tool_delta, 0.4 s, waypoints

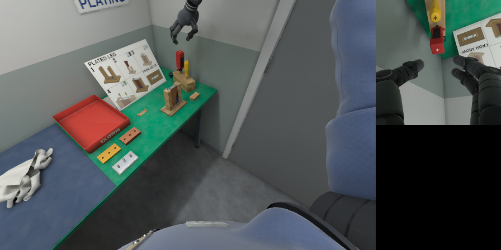R -35 307 928, -27 86 42, -89 -6 -45, 58, tips 0 -41 176, 15 39 178, -15 40 178. Base. Camera 619, 0 76 65, 100 0 0

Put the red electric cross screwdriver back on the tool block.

R495499492500500500501t500500500i500500500m500500500 B500500500
